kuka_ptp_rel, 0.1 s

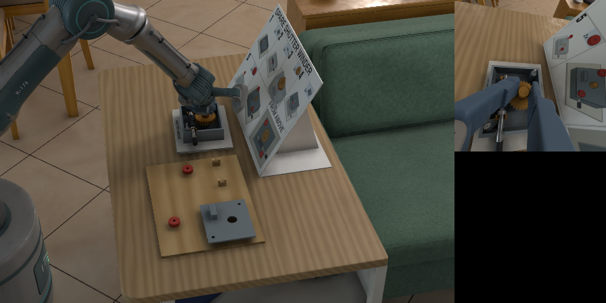R joints -26 47 96 80 30 62, 602 418 75, 19 64 -75, 96 -27 1, 21. Torso joints 244. Base. Camera 442 -1268 1239, 10 78 -61, 99 -13 -2

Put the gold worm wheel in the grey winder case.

PTP_REL {A1 0.01, A2 0.30, A3 0.00, A4 0.52, A5 -0.04, A6 -0.60}
GRIP(0.4)
